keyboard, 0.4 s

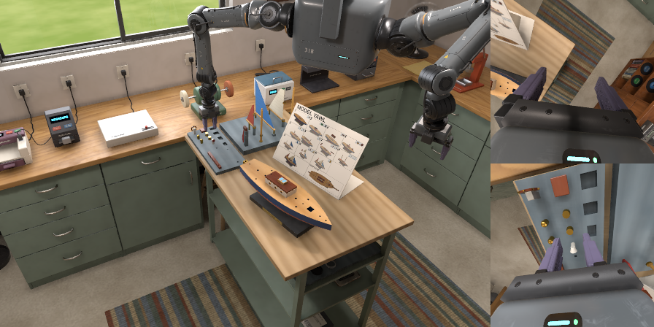R -180 1142 1808, 0 100 0, 89 0 46, 41. L 606 778 1103, 20 94 28, 77 3 -64, 94. Base. Camera 1237, 0 61 79, 100 0 0

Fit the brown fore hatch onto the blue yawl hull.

R> a38 f15 w64
